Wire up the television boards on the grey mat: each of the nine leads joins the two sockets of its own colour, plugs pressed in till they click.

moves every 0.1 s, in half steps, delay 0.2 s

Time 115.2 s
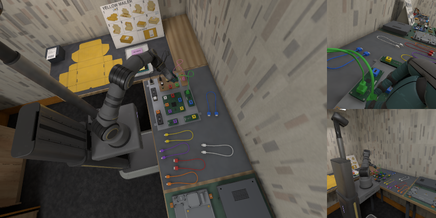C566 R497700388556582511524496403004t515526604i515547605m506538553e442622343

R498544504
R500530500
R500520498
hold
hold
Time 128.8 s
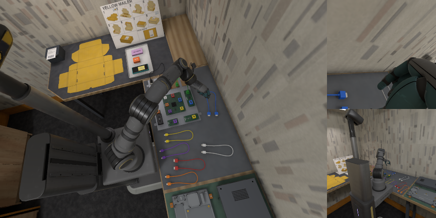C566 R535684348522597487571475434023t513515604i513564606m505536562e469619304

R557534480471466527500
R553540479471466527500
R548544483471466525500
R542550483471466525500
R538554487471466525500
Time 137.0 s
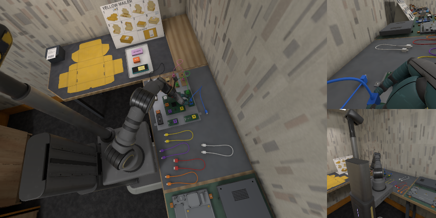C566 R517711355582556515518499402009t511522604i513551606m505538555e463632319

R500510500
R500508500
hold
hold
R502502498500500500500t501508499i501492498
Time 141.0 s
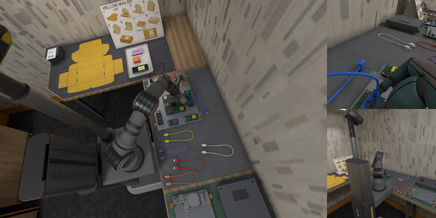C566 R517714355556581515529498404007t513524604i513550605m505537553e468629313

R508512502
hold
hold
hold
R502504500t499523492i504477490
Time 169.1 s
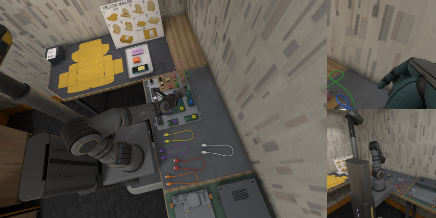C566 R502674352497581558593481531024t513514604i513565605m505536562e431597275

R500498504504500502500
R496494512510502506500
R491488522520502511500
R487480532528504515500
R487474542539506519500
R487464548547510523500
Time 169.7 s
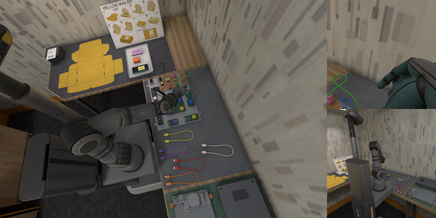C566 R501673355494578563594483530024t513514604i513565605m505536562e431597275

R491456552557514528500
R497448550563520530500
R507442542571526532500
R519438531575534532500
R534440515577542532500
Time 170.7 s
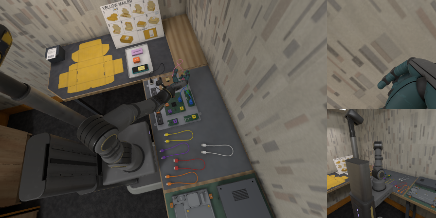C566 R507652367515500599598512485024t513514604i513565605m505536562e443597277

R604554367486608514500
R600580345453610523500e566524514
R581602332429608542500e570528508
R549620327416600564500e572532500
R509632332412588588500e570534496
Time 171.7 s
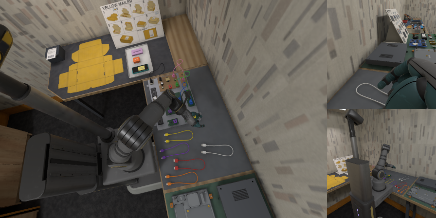C566 R525688310569572502512491401024t513514604i513565605m505536562e467607279

R371554472484520636500e546536485
R376532491499514626500e540532485
R390514505507510614500e534530485
R406500513513508598500e528526487
R423492518516506582500e524522489
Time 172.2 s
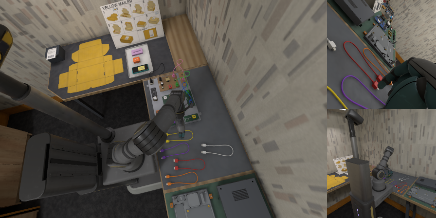C566 R498701301485597481510482402024t513514604i513565605m505536562e476614277

R444488516516504564500e518518491
R462490513513502546500e512512492
R478492507509502530500
hold
R496498500
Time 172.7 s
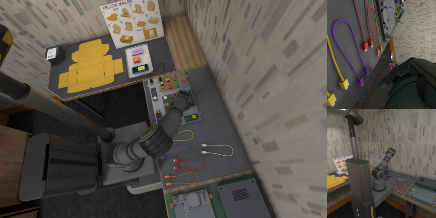C566 R483700305440580490512497401024t513514604i513565605m505536562e481618275

hold
hold
R500502498
R500508500
R500526500
R502546500
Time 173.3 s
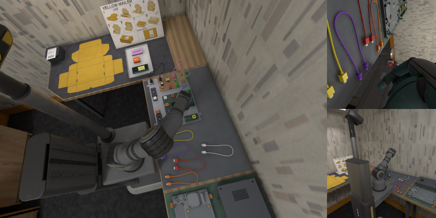C566 R482699305436577492512499401024t513514604i513565605m505536562e481618274

R502566500
R502572500
R500564500
R500546498
R500526498
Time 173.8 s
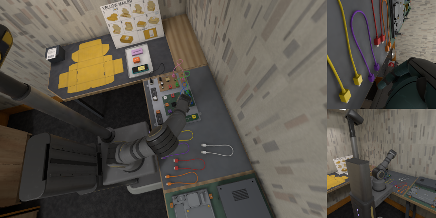C566 R482710305436577492512499401024t513514604i513565605m505536562e485624276

R500512498
hold
hold
hold
R496520498502500500500t500503500i500497500
R494538498t500505500i500495500
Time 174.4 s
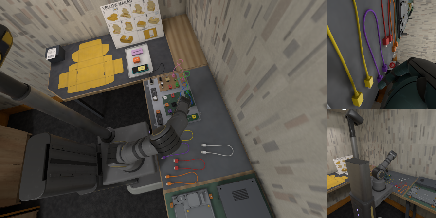C566 R482714305437577492512499401024t513514604i513565605m505536562e488627277

R492546498
R494540500t500504500i500495500
R496524498t500504500i500495500
R498512498i499495500
Rt499504500i499495500
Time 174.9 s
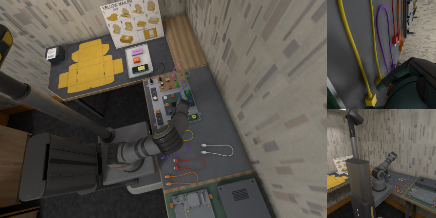C566 R481721305436577492512499401016t513519604i513559606m505536562e489630278

Rt500504500i500494500
Rt500504500i500494500
Rt501504500i501493500
Rt500504500i501492499
Rt500504500i501491499
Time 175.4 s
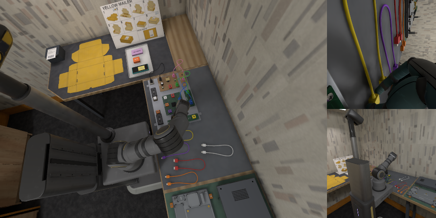C566 R480722305436577492512499401008t512524604i513554606m505536562e490631279

Rt500504500i501491499
Rt500503499i501494498
Rt501507498i502490496m500500498
Rt502512496i503486494m500500497
Rt502513496
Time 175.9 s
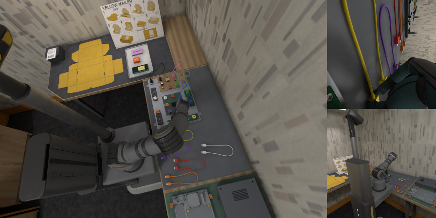C566 R480722305436577492512499401004t512526605i513549607m505536562e490631279

Rt502514495i503484494m500500497
Rt501514496
R502498502502500498500t501513496m500500497
R502492502
R504480502502500496500
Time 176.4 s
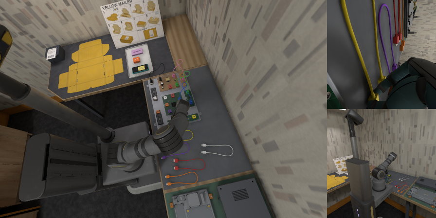C566 R480721305436577492512499401002t513528604i515549606m505537558e490631279

R504464502502500494500t503513496m500500498
R508448504502500486500t503509498i500488496m500500498
R514436508505498476500t503506499i499491497m500500498
R518430512505498466500m500501499
R524428515507498458500t501508498
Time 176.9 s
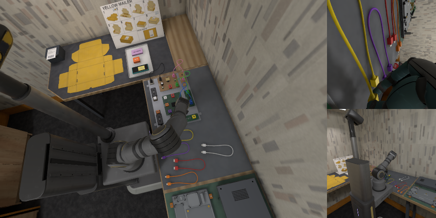C566 R481716306440580493512500401003t513527605i515548606m505537555e487627278

R524428517507498454500i501492498m500500501
R525428519507498452500
R527428519507498450500
R527430519507500450500
R529438521509500450500
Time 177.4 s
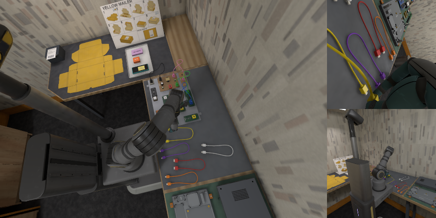C566 R487702309466594497513501401004t514526605i513548607m505537555e476613276

R533446523509498452500
R541460527507498452500
R547474533507498452500
R553486537507498450500
R555494540509498450500
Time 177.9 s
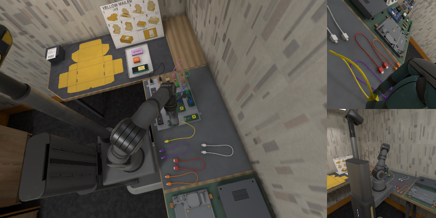C566 R494692314499600502515502401004t514526605i513548607m505537555e463604276

R557498540509498450500
R559500540509498452500
R557506538507498452500
R555512536507498452500
R549522533507498450500t500509498i501491497
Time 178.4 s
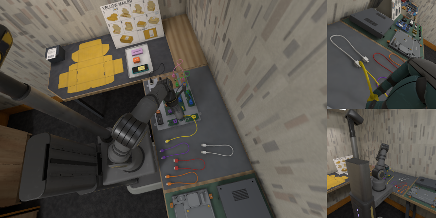C566 R506690322532595507516502401004t514526605i513548607m505537555e463605280

R545534529509498450500t501510497i502490496
R537548525509498450500t501511497i502489496m500501499
R531558521509498454500t501513496i502488496m500501498
R526564517507498460500t500511497i501489497
R518564514507498468500t500510497i501490497
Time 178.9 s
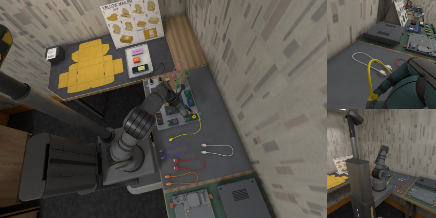C566 R517696328561578512518501402004t514526605i513548606m505537555e468610288

R512558508505498478500t500508498i501491497
R508550504502500486500m500500501
R504540500
R502530500m500499501
Rm500499501
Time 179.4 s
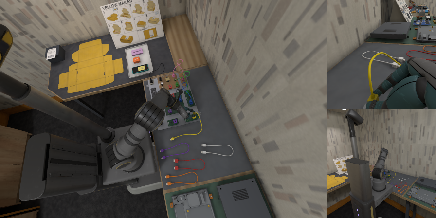C566 R520707331574565515519501402004t513526605i513548606m505538554e474620297

R500508498
hold
hold
hold
hold
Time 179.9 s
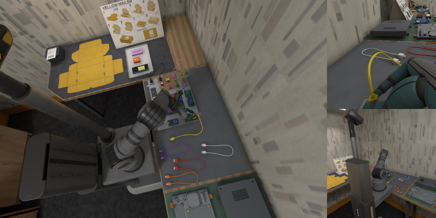C566 R520710331575565515518501402003t513526605i513548606m505537555e476622299

R500504498492496500500
R500510496486492500500
R500512496486492500500
R500512496
R502510498
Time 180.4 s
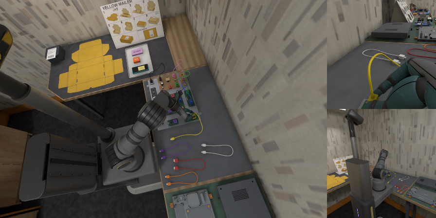C566 R520711331574565514521497402003t513526605i513548606m505537555e476623300

R502508498
hold
R500504498500500500500t500510497
Rt500511497i502490497m500500499
Rt500512496i502488496m500501499
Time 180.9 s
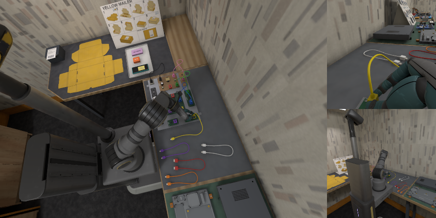C566 R520713331574565513522494403003t514526605i513548606m505537555e476625301

Rt500513496i502487495m500501498
Rt500514496i502485495
R502504500498498506500t501520493i504478491
R502504500494496514500t501526489i505473487
R504506500489494520500i506472486
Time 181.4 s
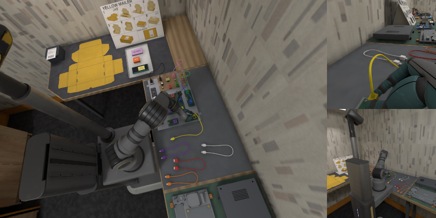C566 R520713330575565513522494403003t514527605i513548606m505538553e476625301

R508506502487492526500t501526488
R510506502487492528500e512500482
R510508502489494530500
R504508500491496526500
R496510498496498518500
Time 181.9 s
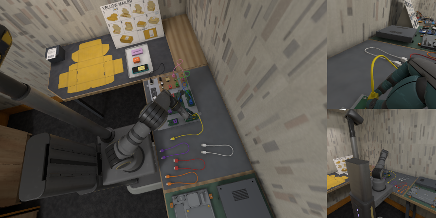C566 R520713331565576511527491404002t514528604i513548606m505538553e477624299

R490510498
R490512498
R496512500
R504512500
R508512502t498524489i506471485
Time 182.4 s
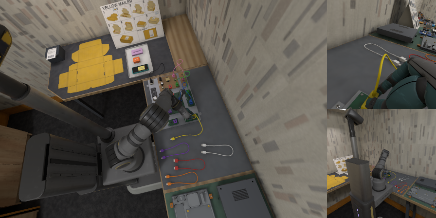C566 R520714331558581509529490405002t516529604i513548606m505538553e478623297

hold
hold
hold
hold
hold
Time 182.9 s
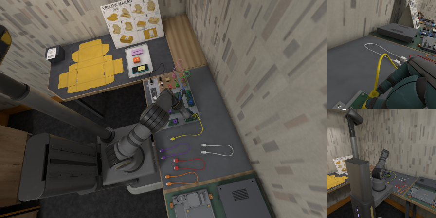C566 R520714331558581509529490405002t516529604i513549606m505538553e478624297

R506510502498500502500t498530485i507465479
R506512502496502502500t499531484i508464477
R504512502494502502500
R500512502494502502500
R496514502496502502500
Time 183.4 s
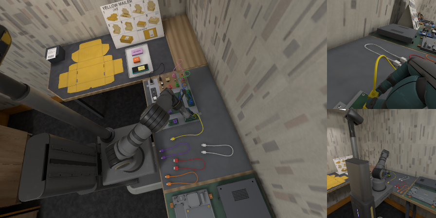C566 R520714331558581508528489405001t515529604i513548606m505538553e478624297

R496516500
R500518500
R506518502
hold
Rt502532483i508465478
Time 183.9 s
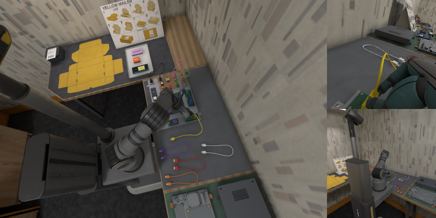C566 R520714331558581505527487405001t515529604i513548606m505538553e478625299

hold
hold
hold
hold
hold
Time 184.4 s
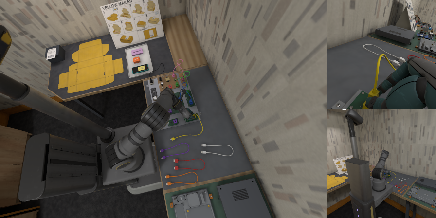C566 R520715331558581505527487405001t517530604i513549606m505538553e479626299

hold
R502502500t500528486i507467481
R500494498502500500500t499513495i503483494
R500490498502502500500t500499500i500501500
R502488500504504500500
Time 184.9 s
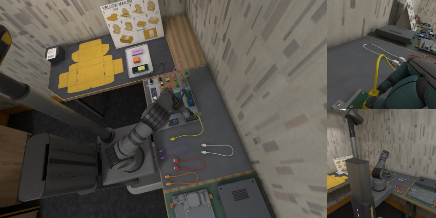C566 R520715331557582505527487405001t517530604i513549606m505538553e479626299

R504482500506506500500t501499500i500501500
R506476500508508502500t501499500i500501500
R506478498508508502500t501497499i500503499
R504482498508508502500t498494500i500506498m500498503
Rt497496501i500504499m500499503
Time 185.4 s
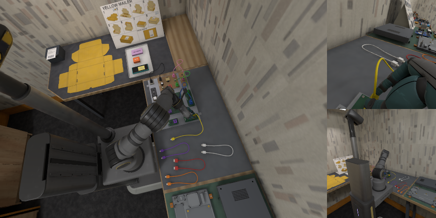C566 R521712331557582506524490403005t517527604i513552607m505538553e478624297

R502494500t496499501m500499506
Ri500499500
Rm500500503
Rm500500502
Rm500500502
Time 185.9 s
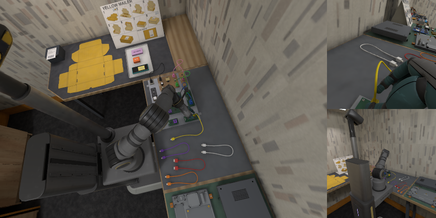C566 R521710331557582507521493403009t513524605i513556606m505536559e478622296

R500500498t499505500i500495500m500500503
hold
R500502498i500494500
Rt500501500i500498500
R500504498500500498500t501507498i501492498m500500499
R500508498t500502500i500498500m500501500
R500510498t501505498i501494498
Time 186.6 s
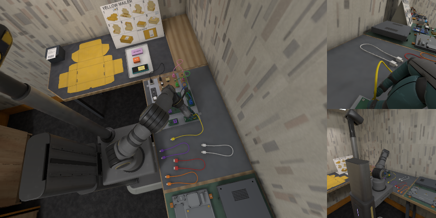C566 R521711331557582507521493403002t512528605i513550606m505536562e478622296

R500512498t501512496i502487495m500500498
R500514498t502517493i504482492
R500516498t502519491i504480490m500500497
R500520498t501520491m500500497
R500522500t501518492i503482491
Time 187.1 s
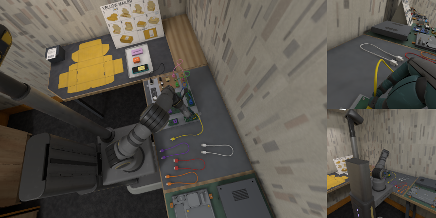C566 R521712331558581507521493403000t514533603i514545605m505537560e478623297

R500524500t501516493i503484492m500500497
Rt500514495i502486494
R504522500t499512496i501487495m500500497
Rt499511496i501487495
Rt498509497i500488495m500500498
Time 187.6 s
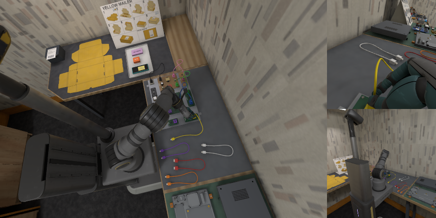C566 R520712331559581507521493402000t516533603i515546605m505537556e478624297

Rt498507498i500490496m500501498
R504518498t498506498i500491496
R502508498500500502500t497499500i499498499m500500501
R500496496500500500500t497487501i498510500m500499506
R496492496t497479501i498519500
R490488496t497477501i498521500
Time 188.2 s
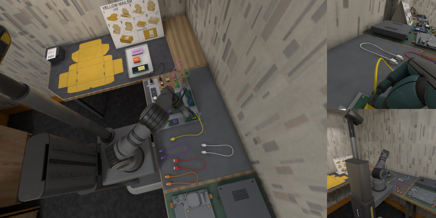C566 R520712331559581507521493403000t516534603i515546605m505538553e478624297

R482482496i499514500m500500502
R474476495t500494500i500505500m500500504
R466468493500500502500m500500503
R464460491498500506500
R466450485498500514500
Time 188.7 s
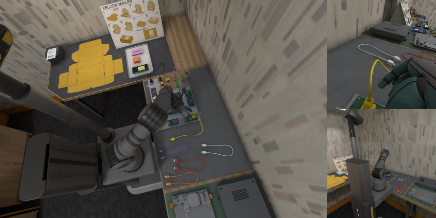C566 R518710331559581507521493403027t512512604i513567605m505536560e477621296

R471440479495500524500
R475432471493498534500
R477428463491498542500
R475436457491498548500
R473448449489498550500
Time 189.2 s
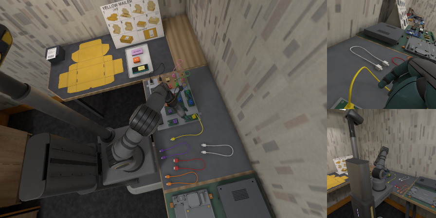C566 R511700328550586506522494403027t513511604i513567605m505537562e471613290

R468464443489498552500
R462478435489498552500
R460492433489498552500e483484460
R460506433489498552500
R464522437489500552500
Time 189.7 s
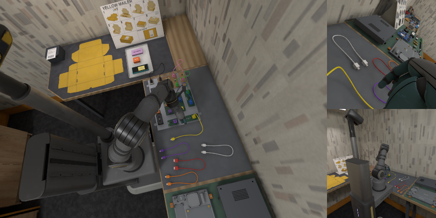C566 R504691318519598500526495404027t513511604i513567605m505537562e464605280

R468538443489500552500
R473554449491498550500
R477566455491498550500
R481574461491498548500
R483576468491498544500
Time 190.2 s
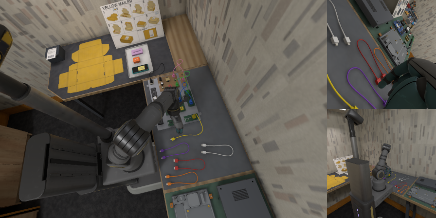C566 R496695306484598492528497404027t513511604i513567605m505537562e466606275

R487572476493498534500
R491562482495500524500
R494546488498500514500
R498532492498500508500
R500518496
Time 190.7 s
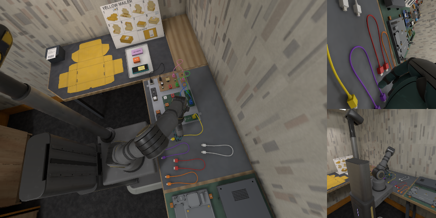C566 R491709300458590487530500405027t513511604i513567605m505537562e479615274

hold
hold
R500500500
hold
hold
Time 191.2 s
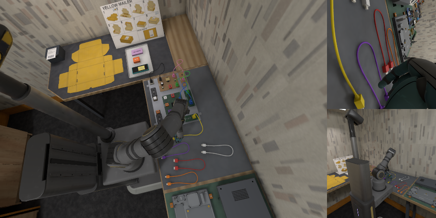C566 R491714299455588486530500405027t513511604i513567605m505537562e482619275

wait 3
R500500500
hold
hold
R498520500t500506500i500495500
R496538498
R496546498i500495500
R496540498t500504500i500495500
R498526498t500504500i500495500
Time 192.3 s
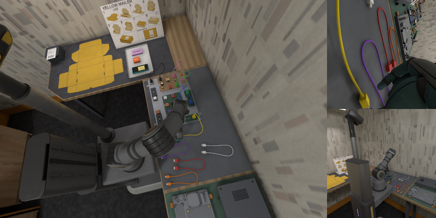C566 R490717299455588486530500405021t513516604i513563605m505537562e483620276

Ri500495500
Rt500504500i500495500
Rt500504500i500495500
Rt500504500i500495500
Rt500504500i500495500
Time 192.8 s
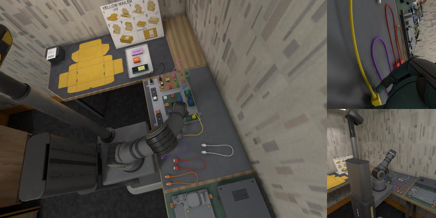C566 R490721299455588486530500405013t513521604i513556605m505537562e485623277

Rt499504500i500495500
Rt500504500i501495500
Rt500499500
Rt501504499i501495498
Rt501509497i501491496m500500498
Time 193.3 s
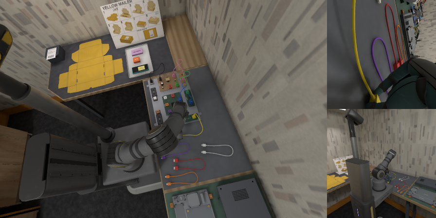C566 R490721299455588486530500405006t513525605i513550606m505537562e485623277

Rt501514496i501490496m500500497
hold
Rm500500497
R500496500i502490496
R500490500m500500497
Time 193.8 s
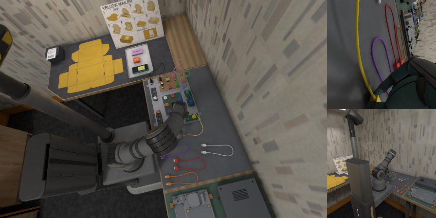C566 R490721299455588486530500405004t513526604i513548605m505537559e485623277

R500478502502500498500
R500464504502502494500
R502450508502502486500m500500498
R502438516505504478500
R503432522505504468500
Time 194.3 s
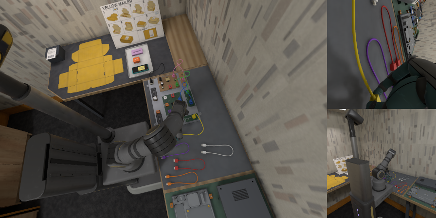C566 R490718299457589487529500404004t513526604i514548605m505537556e483621276

R503430530507506460500m500500498
R503430532507508456500
R505430534507508454500
R505432534507508452500
R505434536509508452500
